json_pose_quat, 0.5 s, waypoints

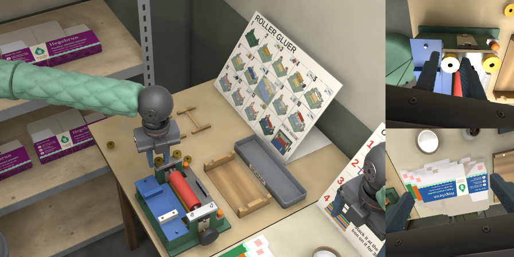R 751 2 303, 0 0 -100, 0 -100 0, 110. L 546 481 141, 0 0 -100, 98 -20 0, 30. Base. Camera 226 -247 1103, 35 59 -73, 87 -49 1
{"right": {"position": [0.751, 0.002, 0.303], "rotation": [0.001, 1.000, 0.000, -0.001], "gripper": 0.110}, "left": {"position": [0.546, 0.481, 0.141], "rotation": [0.000, 0.773, 0.634, -0.003], "gripper": 0.030}, "base": [0.000, 0.000, 0.000]}

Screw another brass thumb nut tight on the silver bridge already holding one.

{"right": {"position": [0.752, 0.002, 0.303], "rotation": [0.000, 1.000, 0.000, -0.001]}, "left": {"position": [0.546, 0.482, 0.141], "rotation": [0.000, 0.546, 0.838, 0.000]}}
